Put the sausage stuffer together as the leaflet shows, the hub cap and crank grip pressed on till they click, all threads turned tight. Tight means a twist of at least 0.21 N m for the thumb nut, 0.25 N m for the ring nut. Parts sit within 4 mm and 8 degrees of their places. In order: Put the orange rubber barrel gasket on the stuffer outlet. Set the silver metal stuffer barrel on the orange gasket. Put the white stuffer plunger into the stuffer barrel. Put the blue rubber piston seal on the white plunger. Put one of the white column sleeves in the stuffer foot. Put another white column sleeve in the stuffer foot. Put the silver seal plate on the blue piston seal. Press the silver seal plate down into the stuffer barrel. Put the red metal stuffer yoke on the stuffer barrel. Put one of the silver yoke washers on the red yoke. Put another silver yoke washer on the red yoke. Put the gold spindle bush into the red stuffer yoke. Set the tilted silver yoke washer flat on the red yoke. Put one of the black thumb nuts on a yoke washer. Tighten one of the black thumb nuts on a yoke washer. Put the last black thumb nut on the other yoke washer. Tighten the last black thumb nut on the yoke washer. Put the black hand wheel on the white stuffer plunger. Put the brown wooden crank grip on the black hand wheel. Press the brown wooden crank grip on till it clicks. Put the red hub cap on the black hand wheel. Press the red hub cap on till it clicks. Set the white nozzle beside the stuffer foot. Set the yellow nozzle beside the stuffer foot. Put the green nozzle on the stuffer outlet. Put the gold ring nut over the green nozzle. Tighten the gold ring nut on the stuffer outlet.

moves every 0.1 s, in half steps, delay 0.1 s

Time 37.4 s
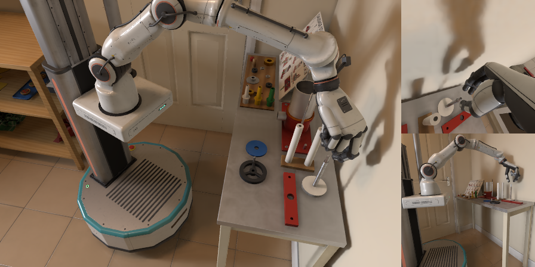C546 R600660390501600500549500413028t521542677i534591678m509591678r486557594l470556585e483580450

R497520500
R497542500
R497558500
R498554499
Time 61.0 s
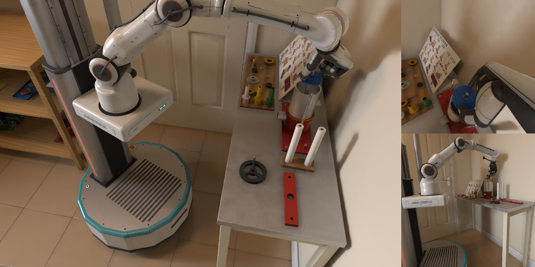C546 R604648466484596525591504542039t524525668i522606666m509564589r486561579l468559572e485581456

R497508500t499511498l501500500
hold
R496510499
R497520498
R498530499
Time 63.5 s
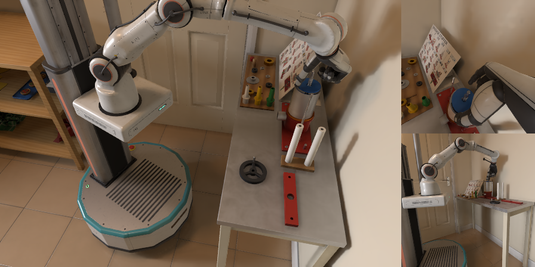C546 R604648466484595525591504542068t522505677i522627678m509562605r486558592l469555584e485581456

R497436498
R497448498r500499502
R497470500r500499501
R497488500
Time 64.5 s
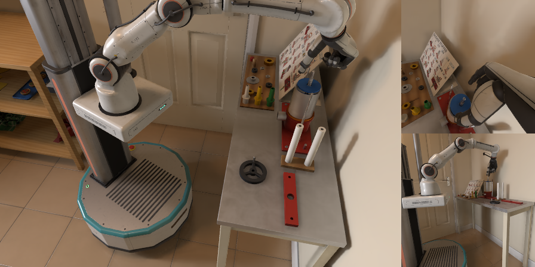C546 R604637466484595525591504542069t522505677i522629678m509561608r486557594l469555584e486581456

Rt500482499i509517499m499562562
Rt500487498i508512498m501573541
Rm502551514
Rm501528501
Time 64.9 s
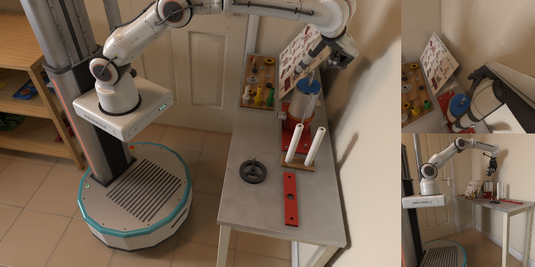C546 R604637466484595525591504542132t522485676i533646678m508631678r486557594l469555584e486581456

Ri500504499
hold
hold
hold
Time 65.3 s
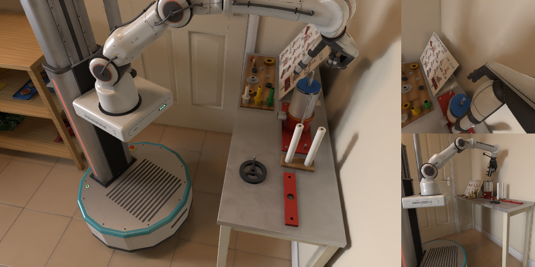C546 R604637466484595525591504542137t521484675i533649677m508649678r486557594l469555584e486581456

hold
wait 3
R488500480497500498500t500510501i500493501m500495500
R478504463494502495500t500516501i500487501m500489500
R472508448494504495500t500516501i500487500m500487500
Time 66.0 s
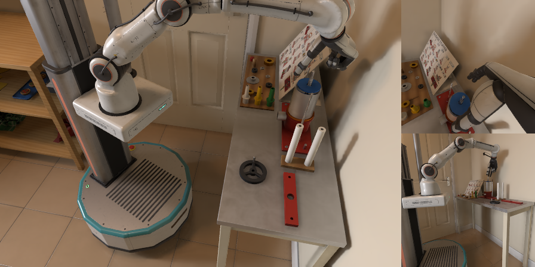C546 R602638462486596523591503542126t522494676i533640678m508643678r486557594l469555584e483579455

R472514442492502497500t500513500i500489499m501487500
R475518437491502495500t500514500i500488500m501487500
R477520436491502495500t500514500i500487500m500488500
R483520438489504494500t500513500i500486500m500488500
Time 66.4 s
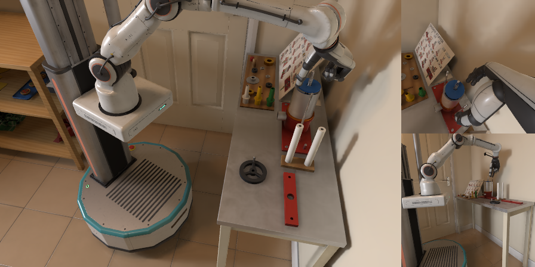C546 R597642448490598518592502540091t522513676i533623678m509626678r486557594l469555584e478575452

R491522437488504493500t500511500i500488500m500488500
R500522436487504494500t500509500i500488500m500488500
R504522437487504494500t500508500i500488500m500488500
R507522437489502494500t500508500i500488500m500488500
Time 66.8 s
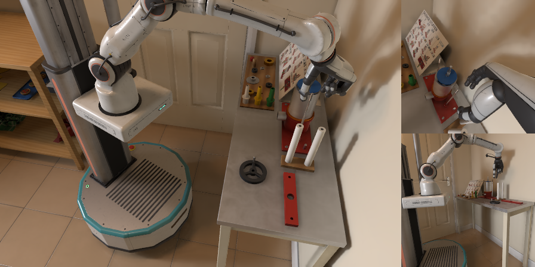C546 R598648434495599509593502536062t522525676i533607678m509610678r486557594l469555584e477574450

R508522435489502494500t500508500i500489500m500488500
R510520436491502495500t500509500i500496500m500489500
R508518438492504494500t500507500i500496500m500495500
R506520444492502494500t500502500m500497500
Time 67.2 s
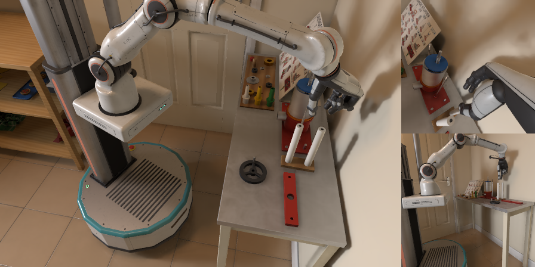C546 R600653420498600503594501535040t522536677i533597678m509596678r486557594l469555584e479579445

R505518455492502497500t500499500i501500500
R503510477t500506499i500497500m500495499r500500498l501500499
Rt500501500i500499500m500499500r500501500l501500500
Rt500505499i499497499m500498499r500500499
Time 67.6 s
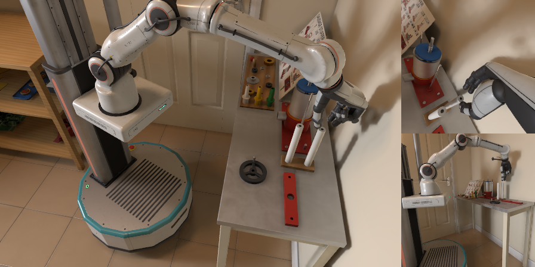C546 R602656413499600501594500534033t522539676i534594678m509593677r486557593l470555584e480581443

R496496502498500499500t500499500i500501500m500502500r500500501l500500501
Rm500502501
Rm500502501
Rt500499501
hold
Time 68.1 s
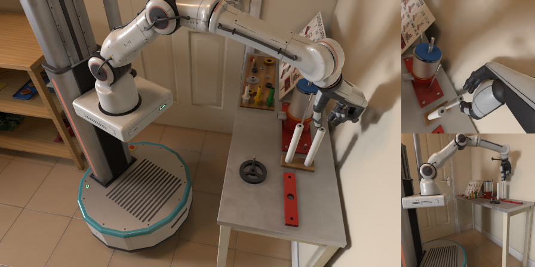C546 R602655413500600500594500534036t522538677i533595678m509595678r486557594l470555585e480580443

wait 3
R497522500
R497544500
R497556500
R497546500
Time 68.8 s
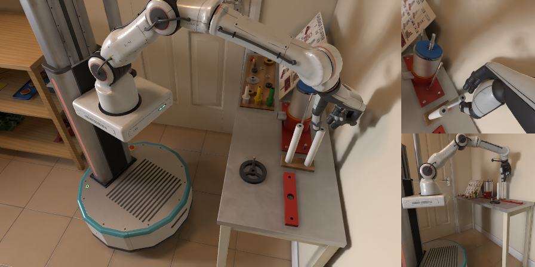C546 R602662414500600500594500534036t522538677i533595678m509595678r486557594l470555585e481582443

R497526500
R497506500
hold
Rt500504500i500498500m500497500
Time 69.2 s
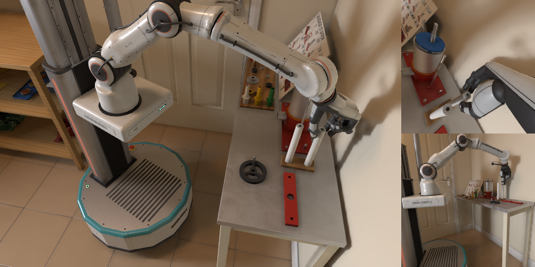C546 R602667414500600500594500534036t522538677i533595678m509595678r486557594l470555585e481582442

Rt500506500i500496500m500495500
Rt500506500i500496500m500495500
Rt500505500i500496500m500495500
Rt500505500i500496500m500495500
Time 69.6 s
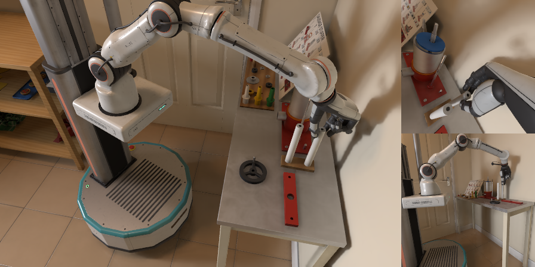C546 R602667414500600500594500534025t522544677i533591678m509590678r486557594l470555585e481582442

Rt500505500i500496500m500495500
Rt499505500i500496500m500495500
Rt499500500i500495500m500495500
Rt500504499i500499500m500499499
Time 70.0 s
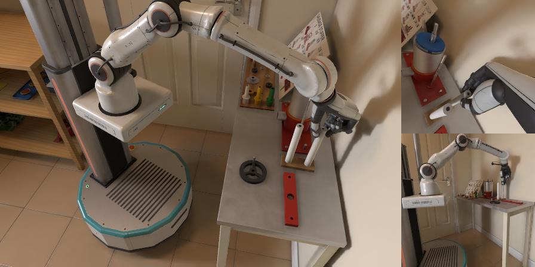C546 R602667414500600500594500534016t521548677i534587678m509584678r486557594l470555585e481582442

Rt501511497i499498499m500497498r500500497l501500498
Rt502517495i499496498m499495497r500500496l501501496
Rt502517494i499493497m499493497r500500496
Ri499491497m500492497r500500496l501501496
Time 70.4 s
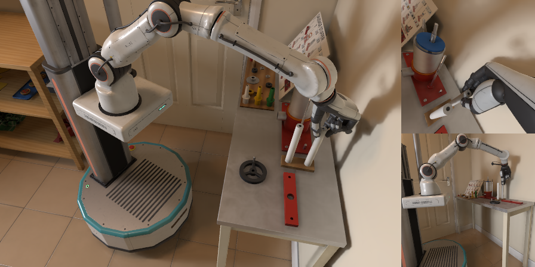C546 R602667414500600500594500534013t522551676i534587678m509584678r486557591l470556581e481582442

Rt501514495i498490497r500500496l501501497
R497494500t501514496r500501496l500501497
R497478500r500501496l500501497
R497462500
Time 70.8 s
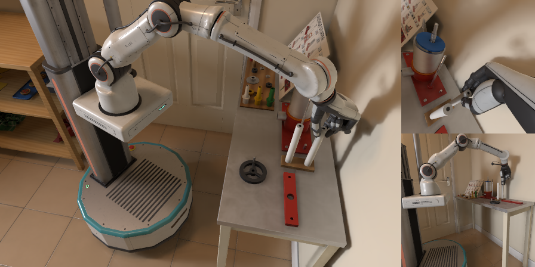C546 R602667414500600500594500534013t522551676i534586678m509582677r486558586l470557577e481582442

R498450499r500501496l500501497
R498446499
R498448499r499501497l500501497
R496458499
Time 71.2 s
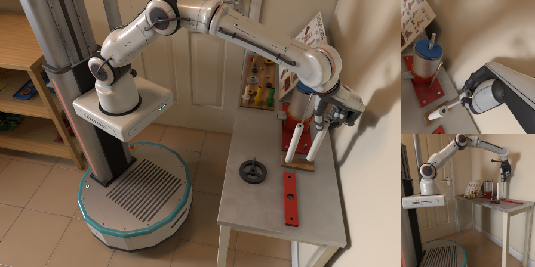C546 R602656414500600500594500534013t522551676i534586678m509582677r486559581l469559574e480580443

R497476500r499502498
hold
hold
hold
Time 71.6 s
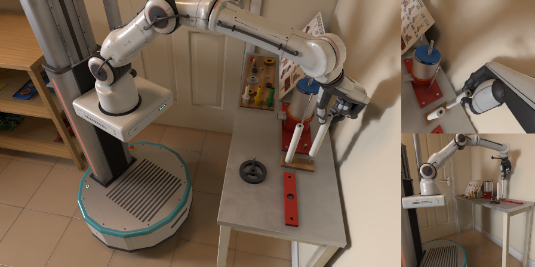C546 R602653414500600500594500534013t522551676i534586678m509582677r486560580l469559572e480580443

R491468508501510498500
R485436519500520497500
R482408526498524496500
R481404528498524499500
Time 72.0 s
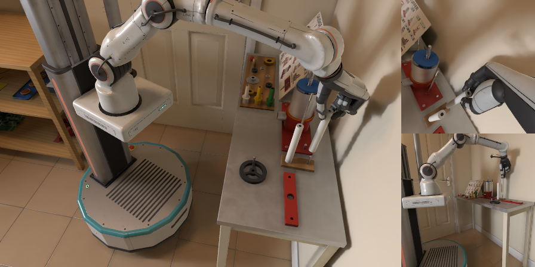C546 R600644416501600500597499525013t522551676i534586678m509582677r485560580l469559572e474572448

R483398528498526499500
R486400530498528499500
R488404531498530499500
R493408535498532499500
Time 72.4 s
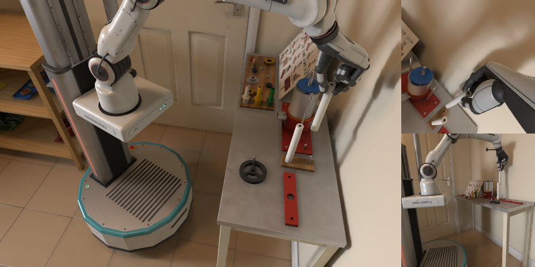C546 R597623423502600499600498504013t522551676i534586678m509582677r485560580l469559572e465565455

R496422540498534499500
R499436550498536499500
R500458564498534499500
R500476574498532499500
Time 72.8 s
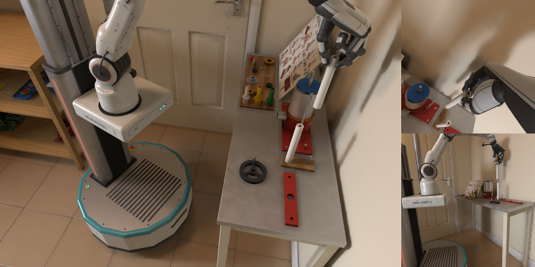C546 R597608432504600498597496478013t522551676i534586678m509582677r485560580l469559572e462561463

R500498571498530499500
R498512557498526499500
R498512532500516500500
hold
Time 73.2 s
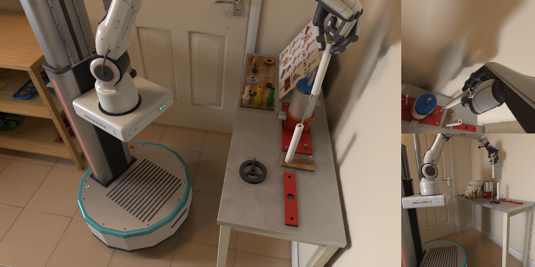C546 R597608446504600497590495458013t522551676i534586678m509582677r485560580l469559572e460560468

R496498499
hold
hold
hold
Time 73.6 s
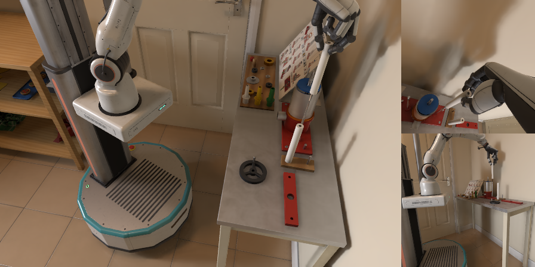C546 R597608446504600497590495457013t522551676i534586678m509582677r485560580l469559572e460560468

R496498502
R496498505
R496496505
hold
hold
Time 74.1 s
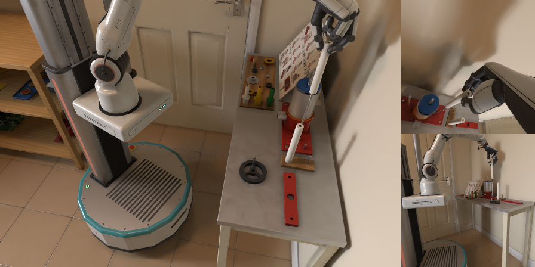C546 R597608447504600497590495457013t522551676i534586678m509582677r485560580l469559572e460560469

hold
hold
hold
R496498499t502515495m499494498r500501500
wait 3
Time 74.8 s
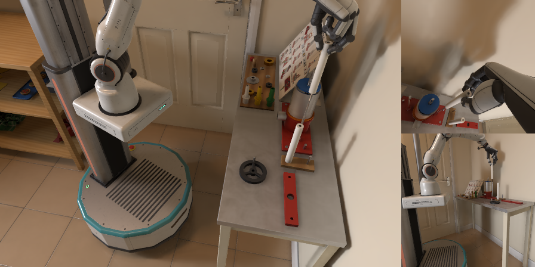C546 R597608447504600497590495457012t522551676i534586678m508582678r486561580l469559572e460560469

R498498496
R499498494
hold
R497498498
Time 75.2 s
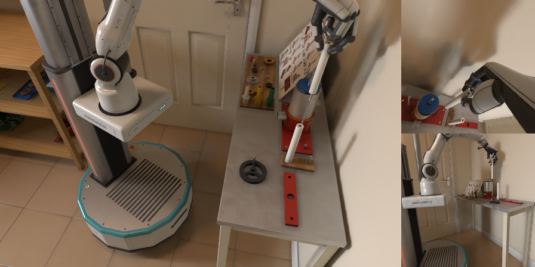C546 R597608446504600497590495457012t522551676i534586678m508582678r486561580l469559572e461560468

R496506499
R496514499
R497512500
hold
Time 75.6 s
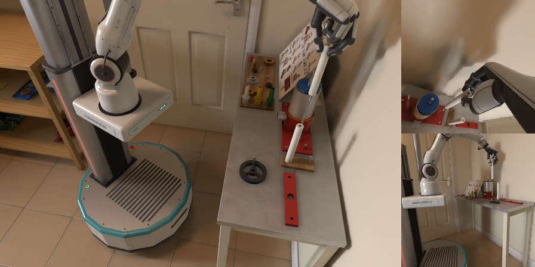C546 R597611446504600497590495457012t522551676i534586678m508582678r486561580l469559572e460560468

hold
R496518499
R496540499
R497548500
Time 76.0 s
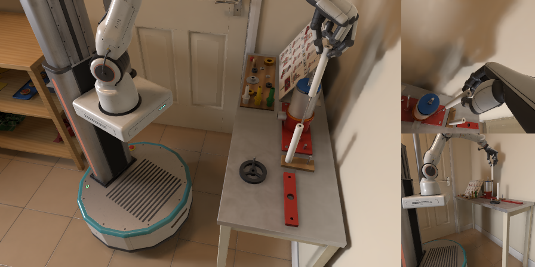C546 R597612446504600497590495457012t522551676i534586678m508582678r486561580l469559572e460560468

R497538500
R496520499
R496504499
hold
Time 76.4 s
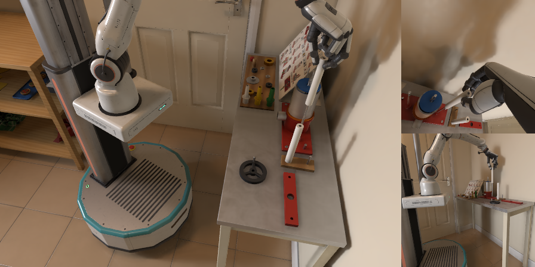C546 R597622446504600497590495457012t522551676i534586678m508582678r486561580l469559572e459560468

hold
R497522500
R498548499
R497566500
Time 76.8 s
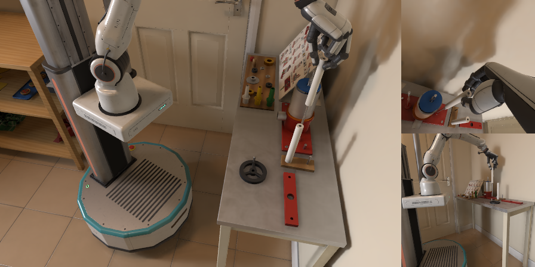C546 R597625446504600497590495457012t522551676i534586678m508582678r486561580l469559572e460560468

R496566499
R496570499
R497570500
R497568500t502514496i498490497
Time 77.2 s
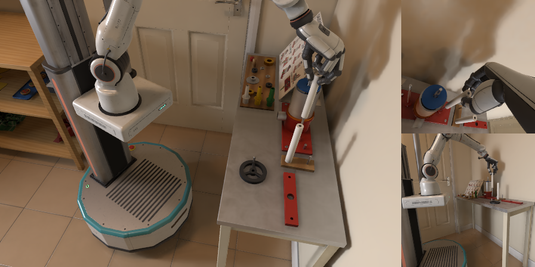C546 R598640446504600497590495457012t522551676i534586678m508582678r486561580l469559572e462561468

R496568499
R496568499
R497568500
R497552500
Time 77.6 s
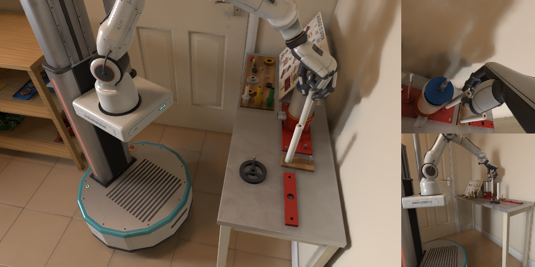C546 R597656446504600497590495457012t522551676i534586678m508582678r486561580l469559572e465563468

R497538500t501511497i499492498m500496498
R497516500t500504499i500497499m500499499
Rt500499500i500501500m500501500
Rt500499500m500501500
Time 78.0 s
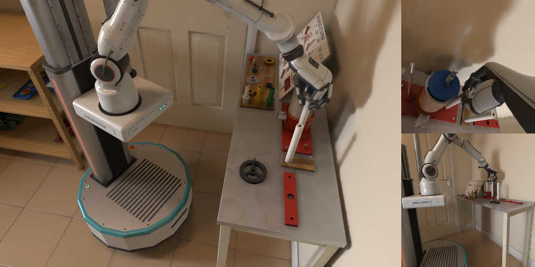C546 R598663446504600497590495457014t521550677i534587678m508583678r486561580l469559572e467563468

Rt500498500i499502500m500501500
Rt500498500i500502500m500502500
Rt501494500i500506500m500507500r500499502l500499502
Rt500492500i500508500m500510500r500498506
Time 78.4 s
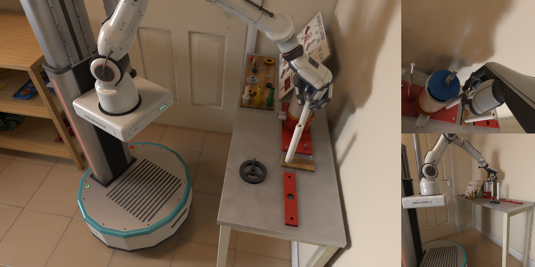C546 R598663447504600497590495457021t521546677i534591678m508587678r486560580l469559573e466563468

Ri500505500m501507500r500498505l501497507
Ri499500500r500498509l501499504
Ri500497500l502497505
Rm500499500r500499506l501498504
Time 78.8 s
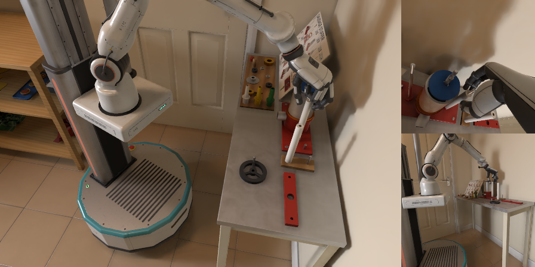C546 R598663447504600497590495457033t521540677i533594678m509594678r486557590l470556579e466563468

Rl501498504
Rr500500502l500500502
Rl500501502
R496494499
R496470499l500501502
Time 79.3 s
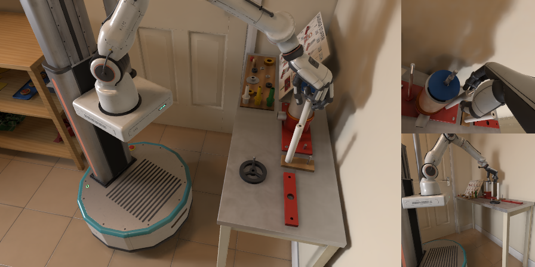C546 R598663446504600497590495457032t521540677i534593678m509593678r486557593l470555583e466563468

R498442499
R498426499
R497432498t500498500i500502500m500502500
R494448482499502502500
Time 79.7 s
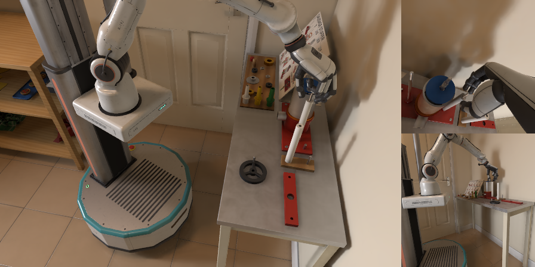C546 R598651446504600497590495457032t521540677i534593678m509593678r486557594l469556585e463561468

R491468463498502503500m500502500
R482490435495504506500
R472504417494506508500
R458520411493508509500
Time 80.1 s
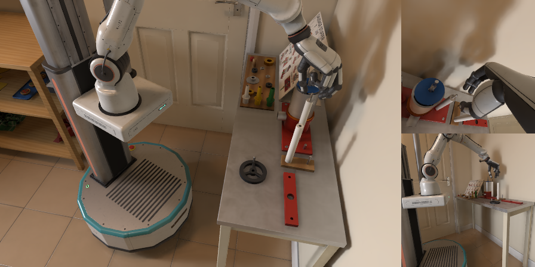C546 R595646436501600494589496455036t521538677i534595678m509595678r486557594l469556585e462561465

R449534419491508508500
R454538438492506507500
R463536453495504506500
R480522474496502505500
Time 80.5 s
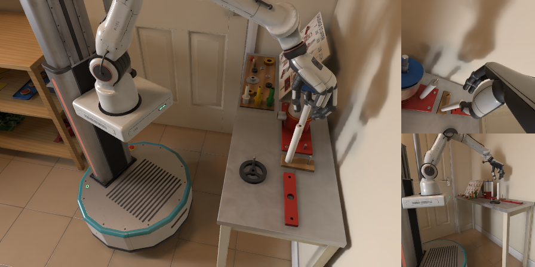C546 R585653420495599489587499451036t521538677i534595678m509595678r486557594l469556585e461561462

hold
hold
hold
R497520500
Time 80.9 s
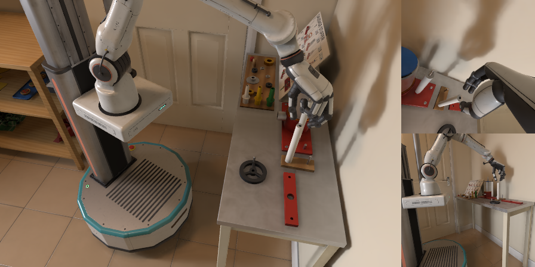C546 R584655418493599488587500450036t521538677i534595678m509595678r486557594l469556585e461561462

R497544500
R496554499
R497546500
R497526500
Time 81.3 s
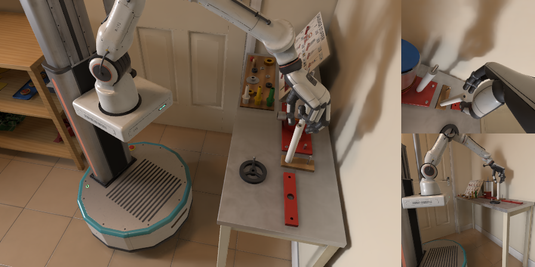C546 R584664417493599488587500450036t521538677i534595678m509595678r486557594l469556585e464563461

R497508500
hold
Rt500503500i500497500m500497500
Rt500505500i500495500m500495500
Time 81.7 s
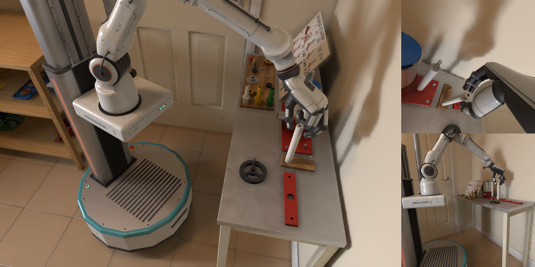C546 R584667418493599488587500450036t521538677i534595678m509595678r486557594l469556585e464563461

Rt500505500i500495500m500495500
Rt500505500i500495500m500495500
Rt500504500i500495500m500495500
Rt500504500i500494500m500495500
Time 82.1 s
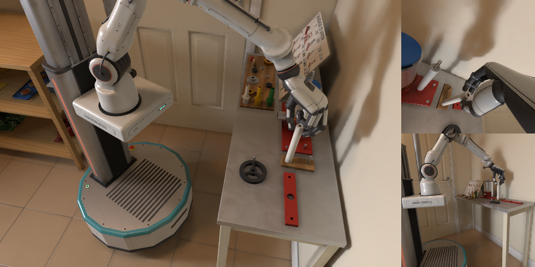C546 R584667418493599488587500450023t521545677i534588678m509588678r486557594l469556585e464563461

Rt500504500i500494500m500495500
Rt500499500i500499500m500495500
Rt500499500m500495500
Rm500494500
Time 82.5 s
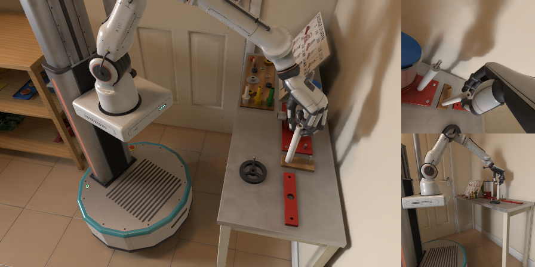C546 R584667418493599488587500450017t521545677i534585679m509582678r486557594l469556585e464563461

Rt501503499i500498499m500499499
Rt501510498i499495499m500498499r500500498l501500498
Rt501514496i499493498m500497497r500500496l501501496
Rm499496498r500500496
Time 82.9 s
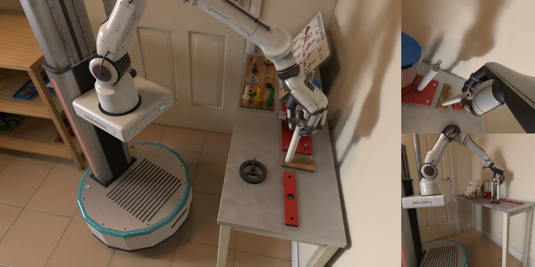C546 R584667418493599488587500450014t521547677i534584678m509580678r486557592l470556584e464563461

Rt501512497i499492498m499495498r500500496l501501496
Rr500500496l501501497
R497496500m500495498r500501496l501501497
R497480500r500501496l500501497
